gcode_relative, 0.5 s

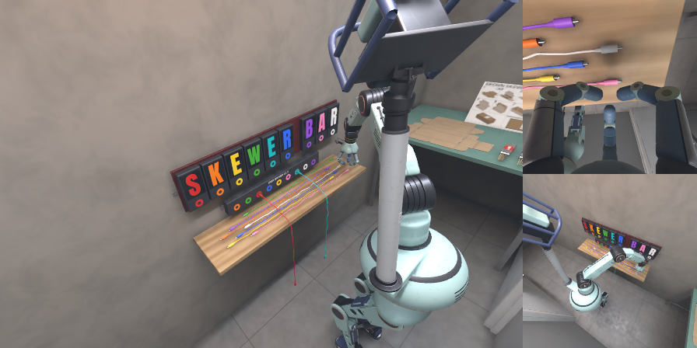R 435 -379 855, 1 -1 -100, -58 -81 0, 23, tips 0 -20 132, 17 9 132, -17 10 132. Base. Camera -243 711 1661, 68 -47 -56, -62 -78 -10

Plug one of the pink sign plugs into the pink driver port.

G91 G1 X-1.6 Y-4.6 Z-0.8 A0.4 B0.5 C-0.1 S23.1
